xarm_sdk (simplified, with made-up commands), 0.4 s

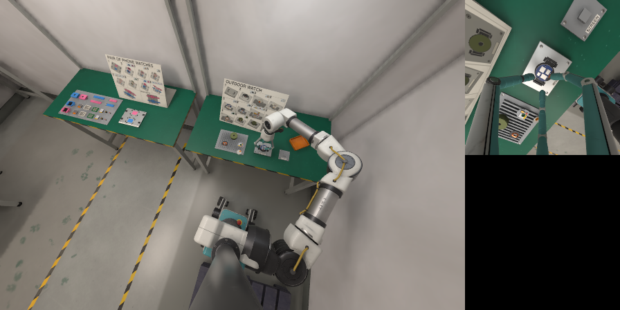R 607 -18 807, 0 1 -100, -99 -12 0, 40, tips 0 -27 199, 23 13 200, -23 13 199. Camera 129 14 1763, 33 13 -93, 35 -94 0
arm.set_servo_cartesian([606.8, -18.3, 806.7, -179.8, 0.5, -83.4])
arm.set_gripper_position(195)
arm.move_thumb(0.0, -26.8, 199.5)
arm.move_index(22.7, 13.3, 199.7)
arm.move_middle(-22.9, 12.8, 199.5)

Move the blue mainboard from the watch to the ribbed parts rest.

arm.set_servo_cartesian([609.7, -30.7, 795.0, -179.9, -0.1, -83.5])
arm.set_gripper_position(196)
arm.move_index(22.9, 13.6, 199.8)
arm.move_middle(-23.2, 13.1, 199.6)
